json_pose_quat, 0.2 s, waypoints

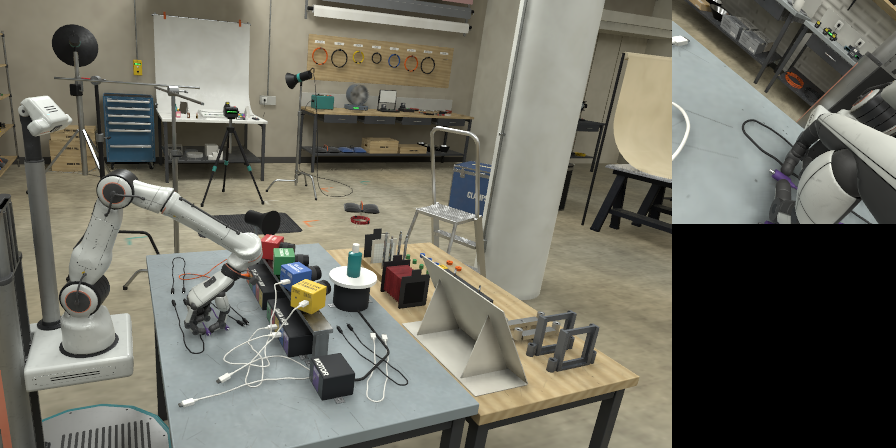R 402 -170 -2, 0 -1 -100, -100 -9 0, 0, tips 24 52 154, 26 81 156, 9 62 95, -14 58 85, -30 58 76. Base. Camera 190 -1573 836, 38 87 -31, 92 -38 8
{"arm": {"position": [0.402, -0.170, -0.002], "rotation": [0.001, 0.738, -0.674, 0.003], "gripper": 0.000, "thumb": [0.024, 0.052, 0.154], "index": [0.026, 0.081, 0.156], "middle": [0.009, 0.062, 0.095], "ring": [-0.014, 0.058, 0.085], "little": [-0.030, 0.058, 0.076]}, "base": [0.000, 0.000, 0.000]}

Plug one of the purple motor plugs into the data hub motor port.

{"arm": {"position": [0.402, -0.170, 0.010], "rotation": [0.001, 0.739, -0.674, 0.003], "thumb": [0.026, 0.069, 0.146], "index": [0.029, 0.064, 0.147], "middle": [0.009, 0.062, 0.093], "ring": [-0.015, 0.060, 0.083], "little": [-0.030, 0.058, 0.075]}}
